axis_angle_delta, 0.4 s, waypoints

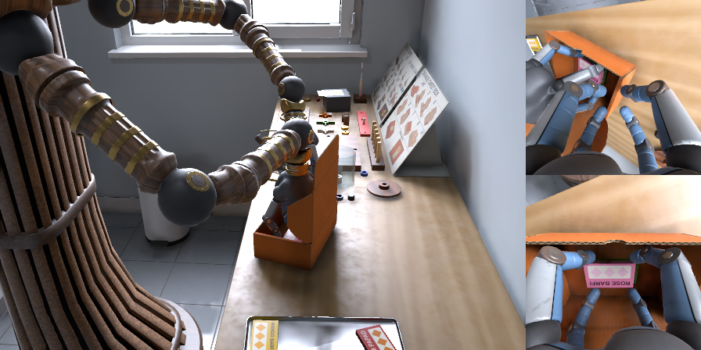R 614 0 35, 0 0 -100, 88 47 0, 93, tips 0 -57 178, 55 -1 178, -1 56 178, -55 2 178. L 618 136 106, 12 -53 -84, -71 55 -45, 44, tips 0 32 179, 31 0 179, 0 -32 179, -31 0 179. Base. Camera 674 -1162 799, -11 88 -45, 99 11 -3

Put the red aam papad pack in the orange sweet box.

right position: -0.2 0.0 2.5; gripper: 9.4; thumb: 0.0 0.0 0.1; index: 0.2 0.1 0.1; middle: 0.1 0.1 0.1; ring: -0.2 -0.1 0.0
left position: 0.0 0.0 0.0; gripper: 4.4; thumb: 0.0 0.0 0.0; index: 0.0 0.0 0.0; middle: 0.0 0.0 0.0; ring: 0.0 0.0 0.0
base: 0.0 0.0 0.0
